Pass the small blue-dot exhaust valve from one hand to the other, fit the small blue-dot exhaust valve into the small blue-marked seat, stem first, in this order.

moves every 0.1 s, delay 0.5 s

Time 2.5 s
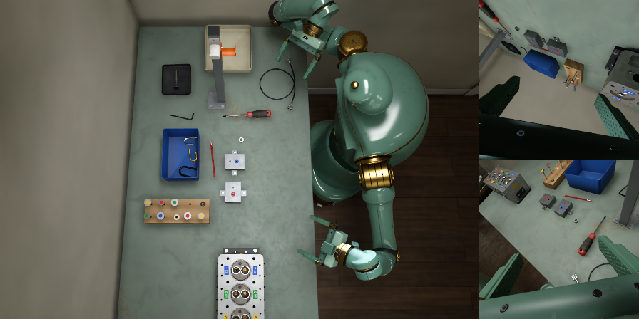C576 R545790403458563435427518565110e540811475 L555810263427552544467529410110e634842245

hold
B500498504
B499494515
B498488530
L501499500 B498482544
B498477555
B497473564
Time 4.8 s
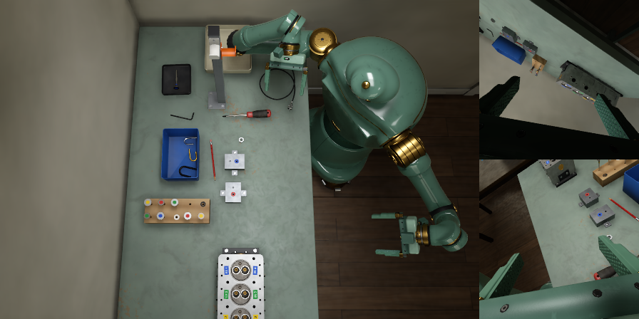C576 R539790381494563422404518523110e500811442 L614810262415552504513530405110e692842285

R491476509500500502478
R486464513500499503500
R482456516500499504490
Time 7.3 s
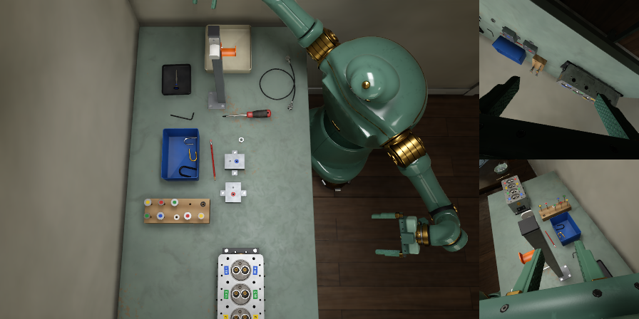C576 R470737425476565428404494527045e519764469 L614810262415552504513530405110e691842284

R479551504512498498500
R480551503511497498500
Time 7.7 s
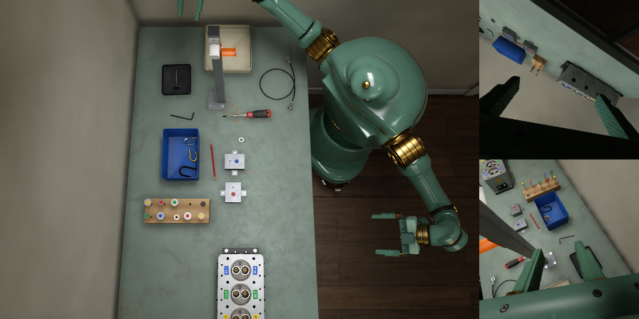C576 R458755428478574437404493525045e517769469 L614810262415552504513529405110e691842284

R483552501512497498500
R485552501511497498500
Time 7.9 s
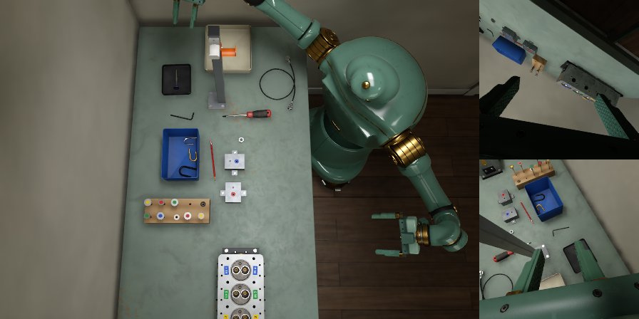C576 R453766429479580444403492524045e514773469 L614810262415552504513530405110e691842284

R486553501511496498500
R486552501511495498500
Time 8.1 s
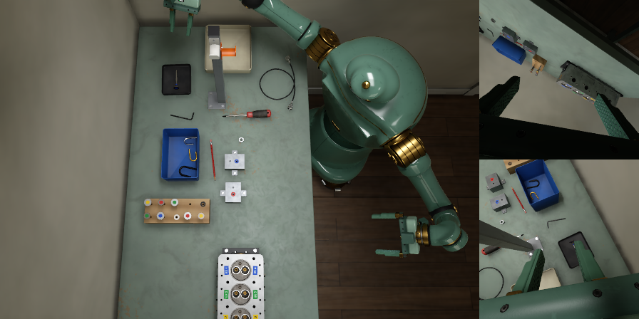C576 R448780429483586452402491520045e512779469 L614810262415552504513529405110e691842284

R486553500511495498500
R487553499511495499500
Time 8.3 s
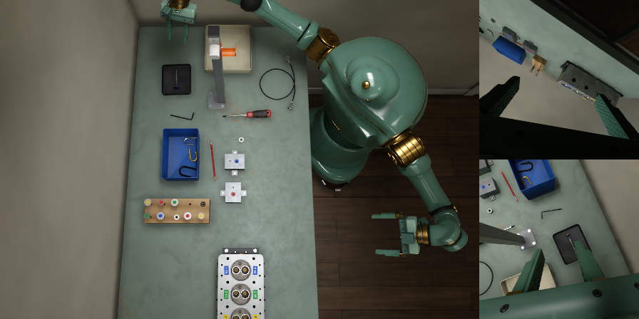C576 R445789430484589458402491518045e511781469 L614810262415552504513529405110e691842284

R488552500511495499500
R489551500511495499500
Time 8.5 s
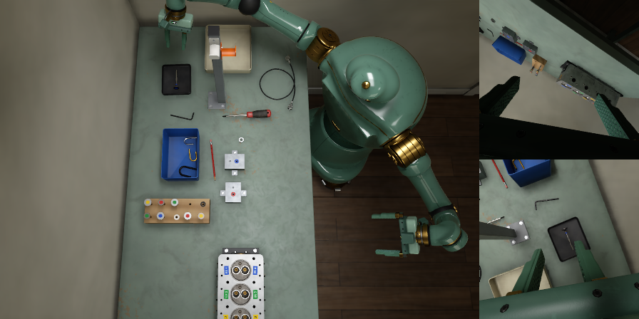C576 R442801430487593465401491514045e509785468 L614810262415552504513529405110e691842284

R490548500509495499500
R492543500508495499500
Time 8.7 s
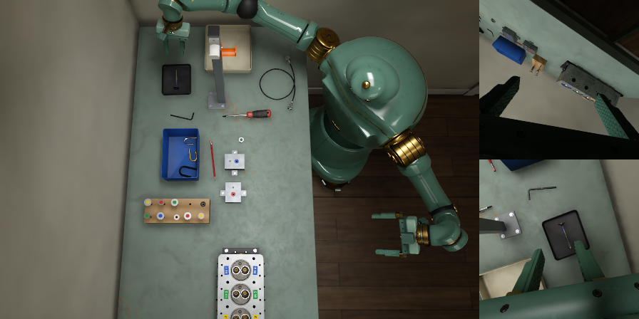C576 R438815430490596474401492508045e507790465 L614810262415552504513529405110e691842284

R494533500506496499500
R496523499505497500500
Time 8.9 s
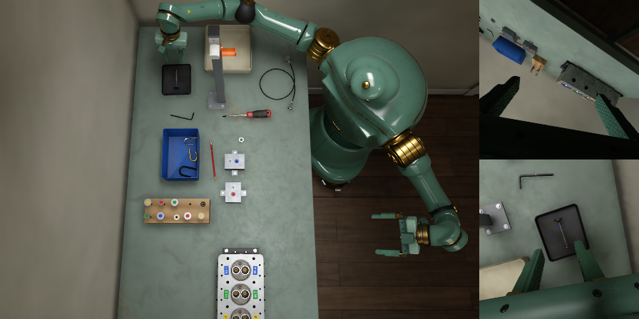C576 R435827430492598482400493504045e505793462 L614810262415552504513529405110e691842284

R498511500
hold
